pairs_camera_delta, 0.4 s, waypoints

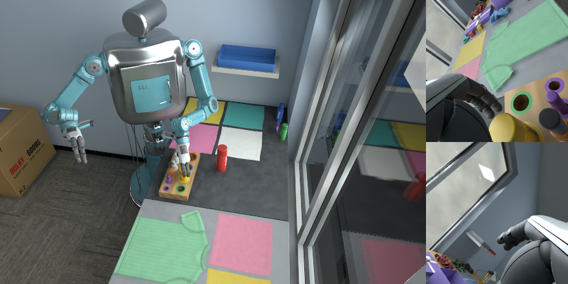R -482 65 1108, 32 95 -3, 31 -14 -94, 96, tips 15 -12 123, 21 106 124, 4 106 125. L -143 134 1452, -2 73 68, -29 -66 69, 58, tips 15 -10 124, 21 -83 125, 4 -84 125. Base. Camera 1193, 2 -73 -68

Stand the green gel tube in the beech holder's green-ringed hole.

R: thumb thumb_x=+0 thumb_y=+0 thumb_z=+0 index index_x=+0 index_y=+0 index_z=+0 | L: position x=+38 y=-17 z=-33 rotation rx=-0.3 ry=-4.1 rz=-3.5 grip=+1 thumb thumb_x=+0 thumb_y=+0 thumb_z=+0 index index_x=+0 index_y=+0 index_z=+0 middle middle_x=+0 middle_y=+0 middle_z=+0 | base forward=+0 left=+0 turn_left=+0.0
